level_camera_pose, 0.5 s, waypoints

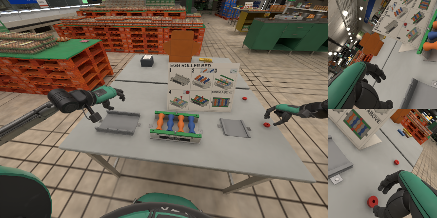R 598 488 379, -1 100 0, -21 0 98, 34, tips 15 22 125, 23 71 126, 7 72 126, -10 40 66, -22 39 59. L -237 369 399, -2 91 42, -61 32 -72, 49, tips 15 -15 124, 24 -78 125, 6 -79 125, -10 -41 66, -21 -39 60. Base. Camera 541, -1 72 70, 100 1 0
R650622345499600500479500598034t500500500i500500500m500500500r500500500l500500500 L441592350498591542439532428049t500500500i500500500m500500500r500500500l500500500 B500500500

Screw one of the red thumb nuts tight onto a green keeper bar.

R650624345500600500479500598037t500498500i500502500m500502500 Li500501500l500500499
